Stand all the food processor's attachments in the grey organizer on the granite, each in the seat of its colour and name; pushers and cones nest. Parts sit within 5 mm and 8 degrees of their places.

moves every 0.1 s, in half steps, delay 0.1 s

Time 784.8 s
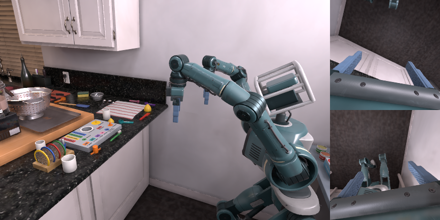C522 R555599532500600501512499599110e612568575 L510588449500600500488500401110e569563414

hold
R500498500 L500498500
R500490500e500490500 L500490500e500490500
R500478500e500478500 L500478500e500478500
R500468500e500466500 L500468500e499466498
R500460500e500460500 L500460500e500460500
R500450500e499456498 L500450500e500458504
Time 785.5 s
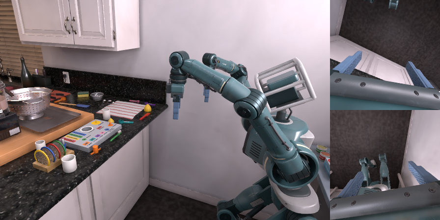C522 R555594532500600501512499599110e612562575 L510583449500600500488500401110e568557414

R500446500e498454496 L500446500e497460508
R500452500e499456498 L500452500e498460505
R500458500e500458500 L500458500e499458503
R500458500e500458500 L500458500e500458500
R500460500e500458500 L500460500e501458497
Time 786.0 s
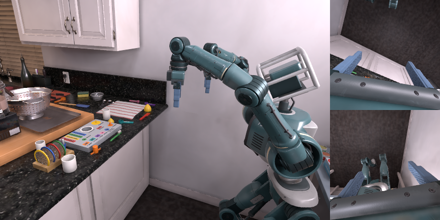C522 R555582532500600501512499599110e612553574 L510571449500600500488500401110e568548415

R500460500e500458500 L500458500e500458500
R500460500e500458500 L500460500e500458500
R500458500e500458500 L500458500e500458500
R500460500e500458500 L500460500e499458498
R500458500e500458500 L500458500e500458500
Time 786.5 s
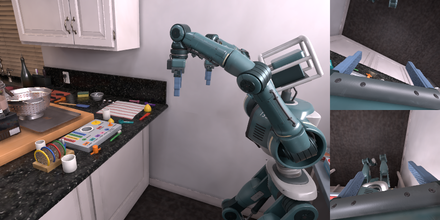C522 R555571532500600501512499599110e612542574 L510560449500600500488500401110e568537415

R500460500e500460500 L500460500e500458500
R500458500e500460500 L500458500e500458500
R500458500e500458500 L500458500e500458500
R500460500e500458500 L500460500e500458500
R500460500e500458500 L500460500e500458500
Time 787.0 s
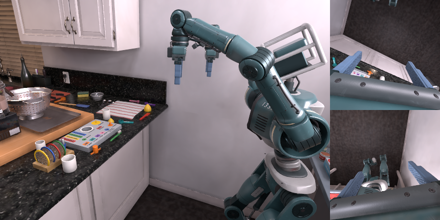C522 R555559532500600501512499599110e612528574 L510548449500600500488500401110e568524415

R500458500e500458500 L500458500e500458500
R500458500e500458500 L500458500e500458500
R500460500e500460500 L500460500e500458500
R500462500e501460502 L500462500e501458497
R500468500e500462504 L500468500e501456493
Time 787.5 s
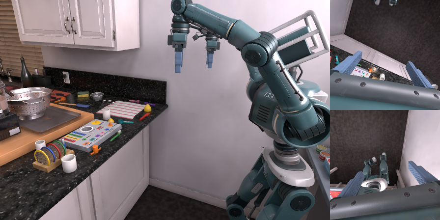C522 R555549532500600501512499599110e612520574 L510538449500600500488500401110e568515415

R500478500e500470504 L500478500e503464492
R500488500e501484502 L500488500e502480495
R500496500
hold
hold
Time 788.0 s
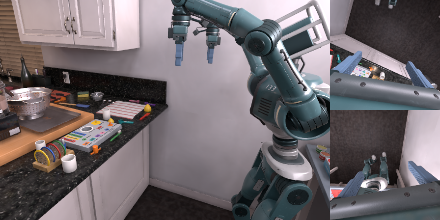C522 R555544532500600501512499599110e612513575 L510533449500600500488500401110e569508413

hold
R485526501484504495460
R470556502468510490460
R458582506456518484460
R454592506452524482460e480562544
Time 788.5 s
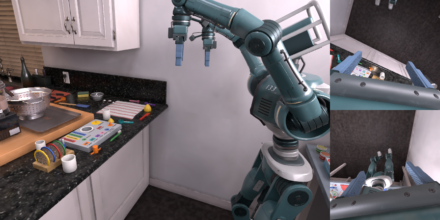C522 R550554532506598481519517597091e608521581 L510533449500600500488500401110e569508414

R455600505451530478460e480572544
R458604506452536477460e481586546
R460610509456540475467e486588543
R463612510459542474500e491586536
R466614513463546472500e497578529
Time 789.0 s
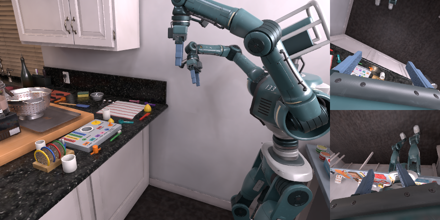C522 R539583534512579440555545571046e604542592 L510533450500600500488500401110e569508414

R470616516469548471500e500570522
R472618519476548470500e500568518
R474622520477548469500e501570515
R480624522482548469500e500556509
R485624523487546471500e498550505
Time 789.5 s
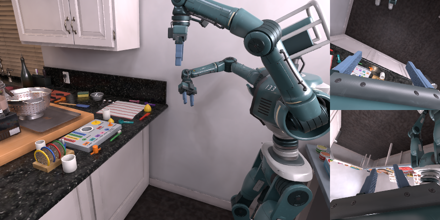C522 R533612538502562421586538533040e603557596 L510533449500600500488500401110e569508414

R492626524492544471500e500552504
R497628524493542470500e495550503
R501628524496540471500
R506628524499538471500
R514628522502536472500
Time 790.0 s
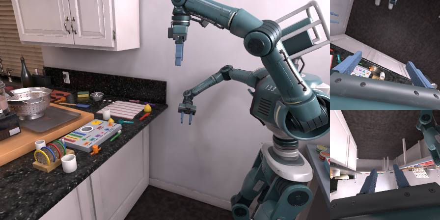C522 R532645545488558419599513494040e602571596 L510533449500600500488500401110e569508414

R520628521502536472500
R526628520502534474500
R532628519504532473500e490548485
R540626516505530475500e486550482
R546624515507530474500
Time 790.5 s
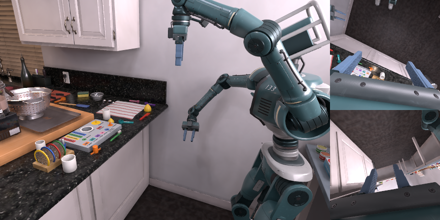C522 R539679550479564426593489464040e599585593 L510533449500600500488500401110e569508414

R552622514507530474500
R558618513508528476500
R566616511509526478500
R572612508509526478500
R577608505509526478500
